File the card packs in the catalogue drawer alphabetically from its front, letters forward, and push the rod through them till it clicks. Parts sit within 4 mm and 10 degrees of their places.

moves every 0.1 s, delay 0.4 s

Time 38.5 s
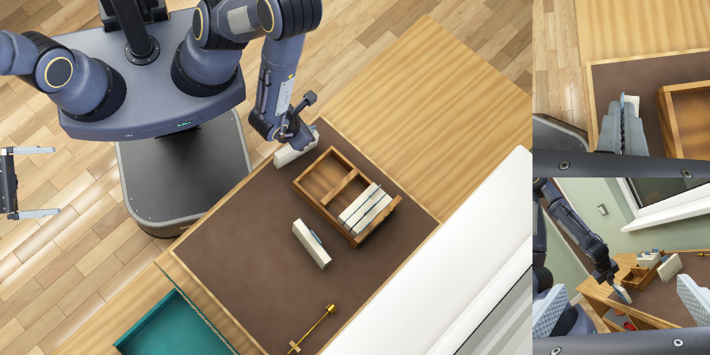C570 R401751338599507509505540408110e343687383 L532815393545585528552501415001e514690394

L501450499499493500500
L503456496500486500500
L504474491501478500500
L505490488501471500500
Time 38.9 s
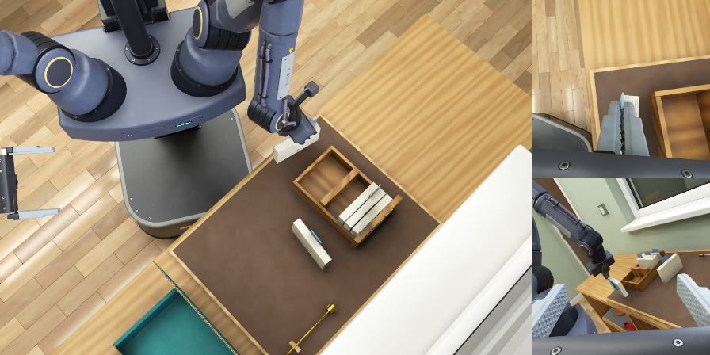C570 R401751338599507509505540408110e343687383 L532803393545585528552500415001e512682410

L505499488500467500500
L505500487500466499500
L505500487500467499500
L505500486500467500500
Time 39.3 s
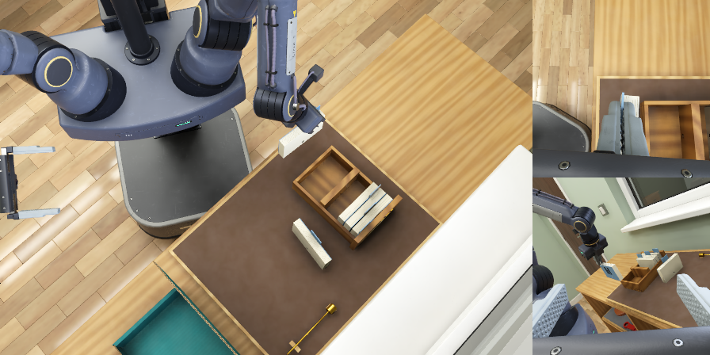C570 R401751339599507509505540408110e343687383 L532785391539585535567500426001e510679424

L504500486499467500500
L504500486499467500500
L504499485500466500500
L504499484500467500500
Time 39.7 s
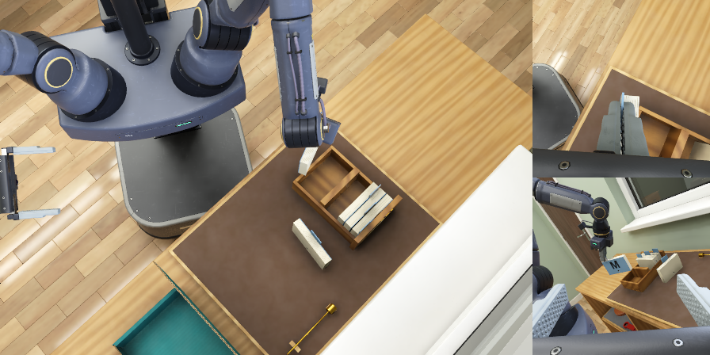C570 R401751338599507509505540408110e343687383 L534785386519585550593500464001e512682412

L504499483500467500500
L504500483500467500500
L504500484500467500500
L505499483500467499500
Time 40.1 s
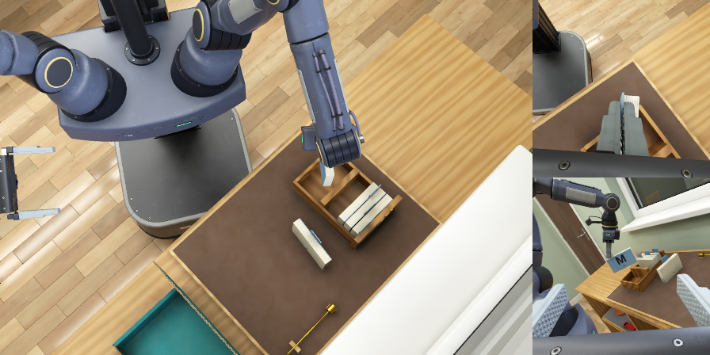C570 R401751338599507509505540408110e343687383 L536785379493585553599500512001e516686404

L505499482500467499500
L505499481499467500500
L506499481499467500500
L507499481500467500500
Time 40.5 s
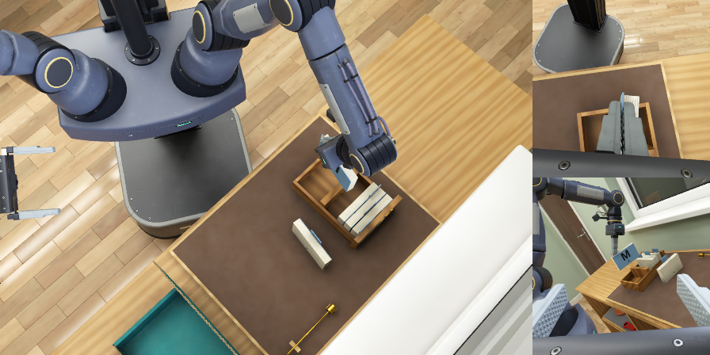C570 R401751338599507509505540408110e343687383 L538786372470584544583500556001e519690399

L506499480500467500500
L507500480500467500500
L508499481499467499500
L508499481499467499500
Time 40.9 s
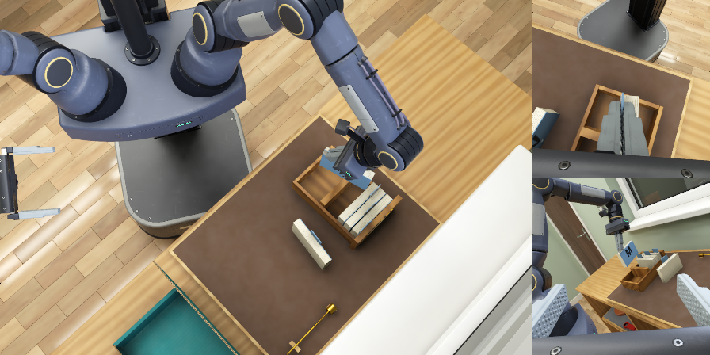C570 R401751338599507509505540408110e343687383 L540785364453585525547500588001e523693397

L508498481500467500500
L509499480500467500500
L510499480500467500500
L510500482500469500500
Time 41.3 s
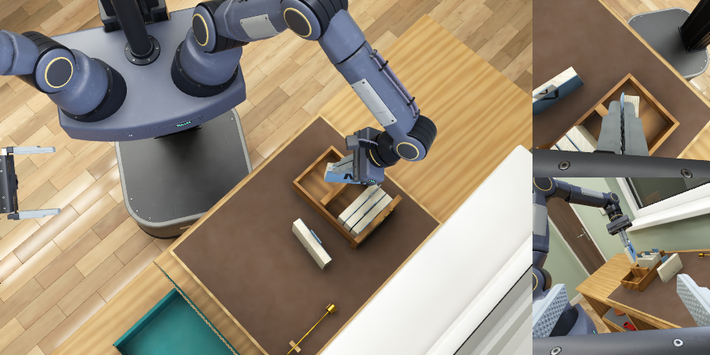C570 R401751338599507509505540408110e343687383 L543786355447585501501500600001e525694398

L508507486500474500500
L506514491500482499500
L503516495500490499500
L501513499
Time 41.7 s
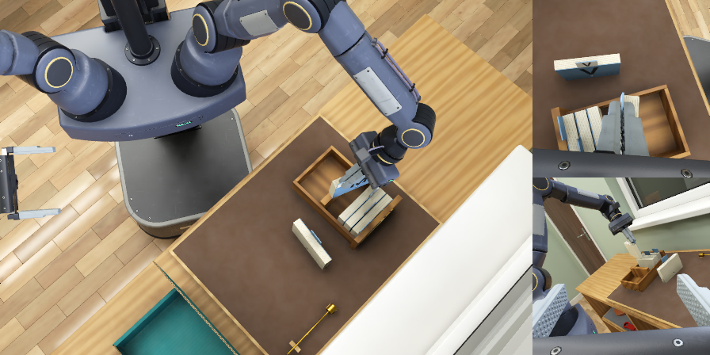C570 R401751338599507509505540408110e343687383 L547786346452585476455500589001e524692401

L500506501
hold
hold
hold
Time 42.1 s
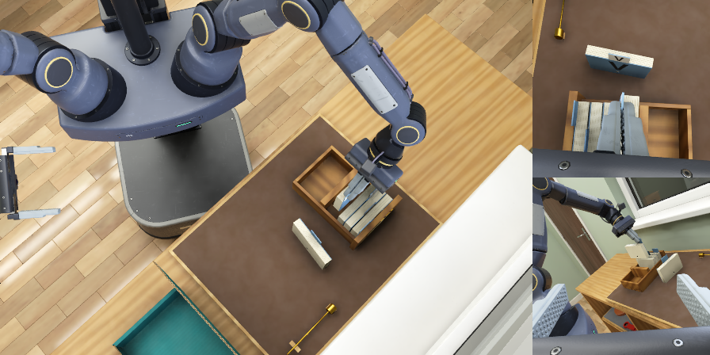C570 R401751338599507509505540408110e343687383 L550790341461585464431500573001e523692400

hold
L499499501
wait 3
L500504501500499500500
L500509501
L500516501
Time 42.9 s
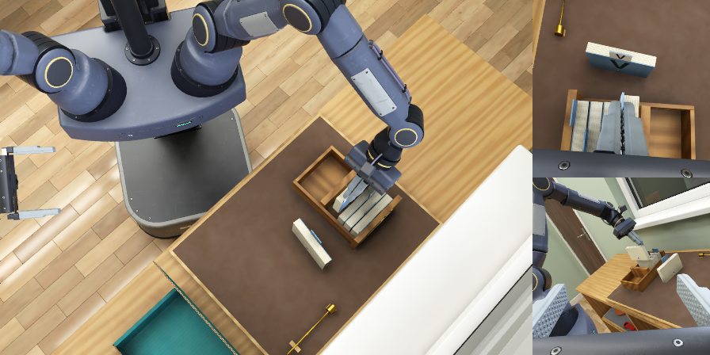C570 R401751338599507509505540408110e343687383 L550792341461585464431500572001e524693400

L499519501
L499522501
L500522501
L500522501
L500521501
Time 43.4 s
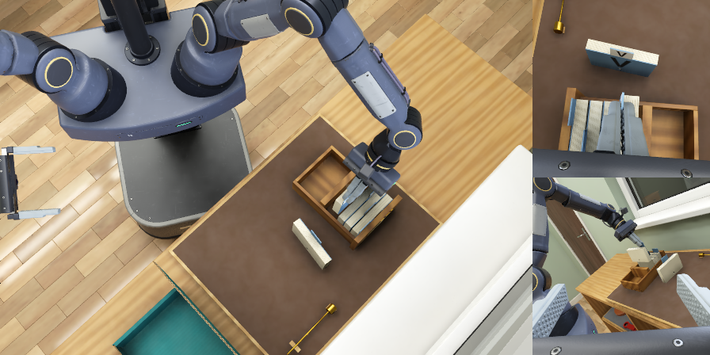C570 R401751338599507509505540408110e343687383 L550796341462585463430500572001e525694398

L500518500
L501516500
L501512500
L501510500
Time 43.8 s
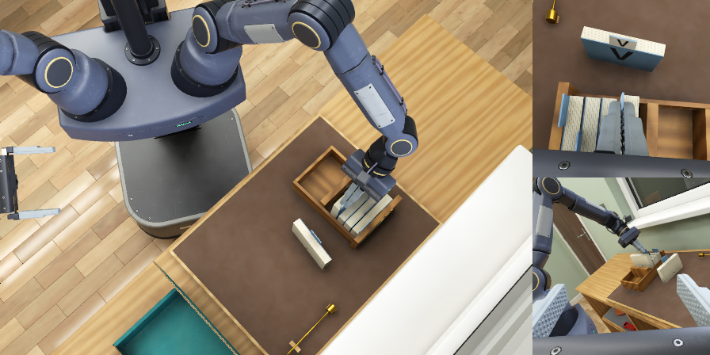C570 R401751338599507509505540408110e343687383 L550806341462585463430500572001e528699395

hold
L500501501
hold
hold
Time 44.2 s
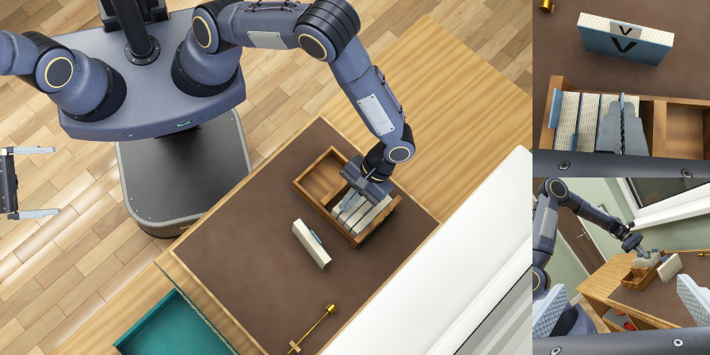C570 R401751338599507509505540408110e343687383 L550813341462585463430500572001e531703392

L499500501500500500511
hold
hold
hold
L500498501
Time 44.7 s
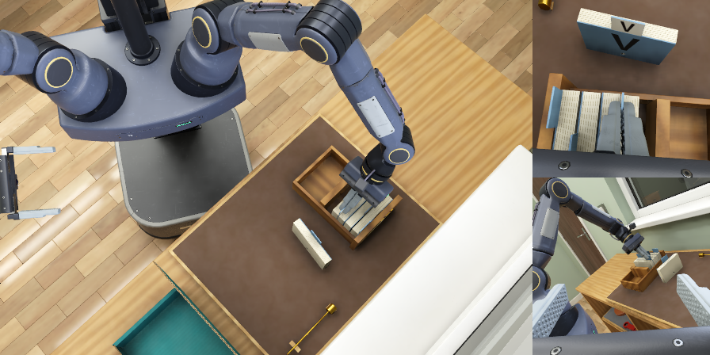C570 R401751338599507509505540408110e343687383 L550814341462585463430500572001e532704391

L502494503
L504489505
L508480509
L510471511500498500514
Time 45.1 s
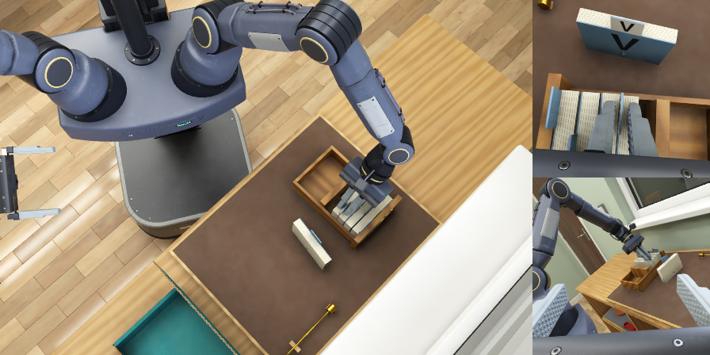C570 R401751338599507509505540408110e343687383 L550814341462585463430500572012e532704391

L505462507499490500500
L495459500500481500500
L485461493500474500500
L479466489500469500500
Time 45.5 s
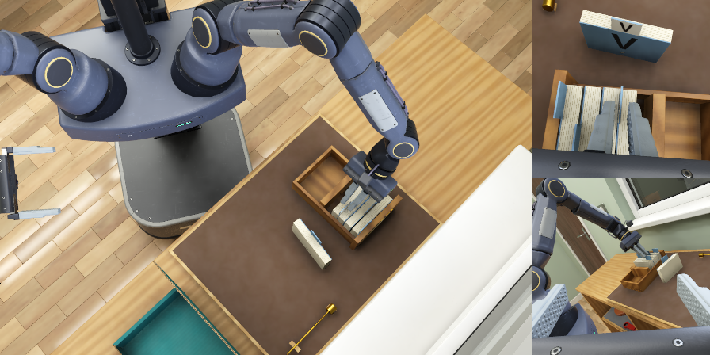C570 R401751338599507509505540408110e343687383 L553809343462585463430500572012e531702393

L477474487500467500500
L477480487500465500500
L477489487500465500500
L477499488500465500500
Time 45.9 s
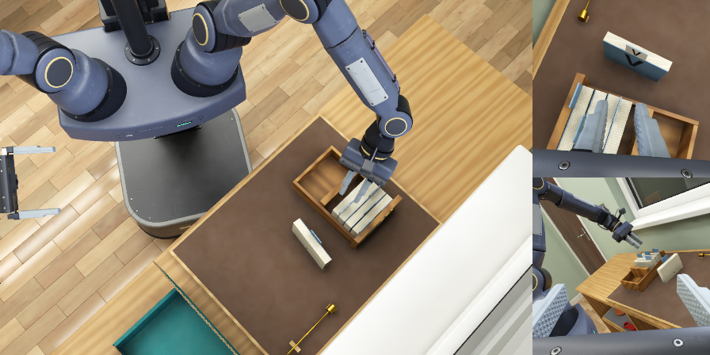C570 R401751338599507509505540408110e343687383 L550793342474585453413500549026e522690403

L477512488500466501500
L477522488500466501500
L479529490500468500500
L481534491500470499500
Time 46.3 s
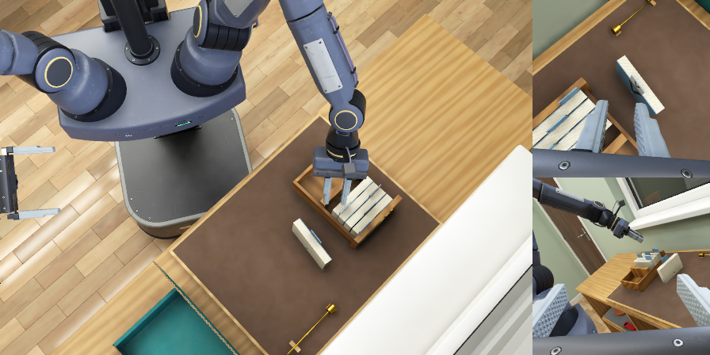C570 R401751338599507509505540408110e343687383 L540786337500585447400500501026e510681412

L491534491500479499500
L499532489500489500500
L504524491500495501500
L504514494
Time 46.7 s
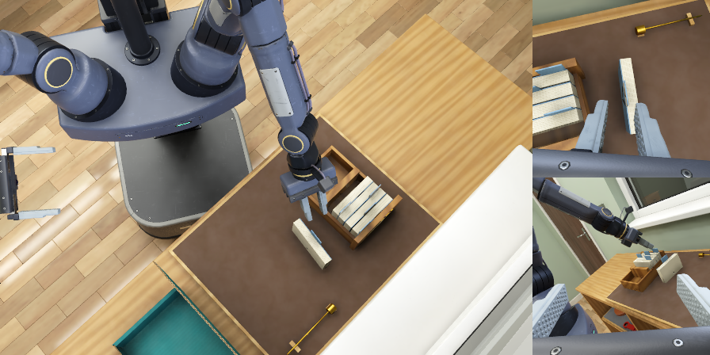C570 R401751338599507509505540408110e343687383 L531796332524585453411500455026e497681400

L502506498499500500500
hold
hold
L500499500
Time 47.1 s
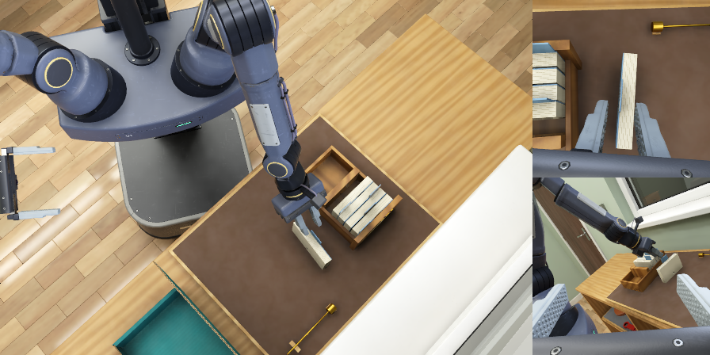C570 R401751338599507509505540408110e343687383 L530808328531585458419500441026e494688386

hold
L502503499
L503507497
L505511495
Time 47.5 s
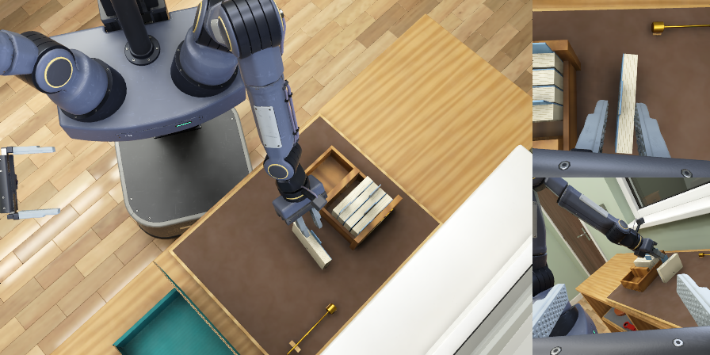C570 R401751338599507509505540408110e343687383 L531809327531585457419500441026e498689385

L506513494
L506512495500500500500
L504509496500500500474
L502504498
